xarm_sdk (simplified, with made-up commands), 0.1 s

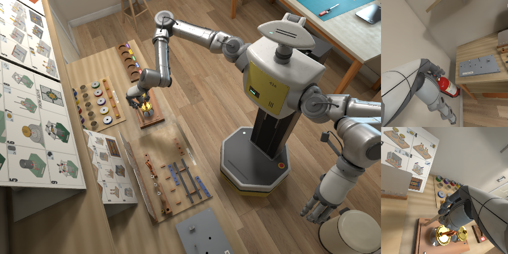R 588 -430 1034, 0 0 -100, 69 -72 0, 0, tips 17 43 133, 27 60 134, 6 57 133, -11 44 66. L 426 442 1285, 0 0 -100, -97 -26 0, 104, tips 9 10 133, 25 -112 135, 6 -113 136, -11 -113 131. Base. Camera 795 396 2061, -27 -44 -85, -77 63 -8
right.set_servo_cartesian([587.8, -429.8, 1034.3, -179.8, 0.2, 43.8])
right.set_gripper_position(0)
right.move_thumb(17.3, 42.6, 132.9)
right.move_index(27.2, 60.1, 134.5)
right.move_middle(5.7, 57.4, 132.6)
right.move_ring(-11.0, 44.5, 66.4)
left.set_servo_cartesian([425.5, 442.1, 1284.7, 179.8, -0.2, -74.9])
left.set_gripper_position(850)
left.move_thumb(8.7, 10.3, 133.0)
left.move_index(25.4, -112.0, 135.0)
left.move_middle(6.3, -113.1, 135.5)
left.move_ring(-11.4, -113.1, 131.2)
base.move(0.0, 0.0, 0.0)

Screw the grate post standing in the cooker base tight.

right.set_servo_cartesian([587.2, -433.9, 1034.8, -179.8, 0.2, 68.7])
right.set_gripper_position(161)
right.move_thumb(16.1, 33.5, 134.1)
right.move_index(25.5, 69.3, 135.4)
right.move_middle(7.2, 70.6, 135.9)
right.move_ring(-10.8, 43.3, 71.4)
left.set_servo_cartesian([424.0, 440.5, 1285.9, 179.9, -0.1, -74.9])
left.set_gripper_position(849)
left.move_thumb(9.2, 9.6, 133.8)
left.move_index(25.3, -111.7, 134.8)
left.move_middle(6.9, -112.4, 134.7)
left.move_ring(-11.4, -113.3, 131.1)
